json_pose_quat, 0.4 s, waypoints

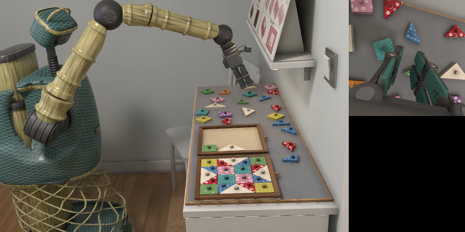R 876 105 91, 39 0 -92, 2 -100 1, 25. Base. Camera 904 -1588 629, -19 91 -37, 98 17 -9
{"arm": {"position": [0.876, 0.105, 0.091], "rotation": [0.000, 0.980, 0.013, 0.198], "gripper": 0.025}, "base": [0.000, 0.000, 0.000]}

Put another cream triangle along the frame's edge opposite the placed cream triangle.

{"arm": {"position": [0.888, 0.263, 0.079], "rotation": [-0.008, 0.984, 0.043, 0.171]}}
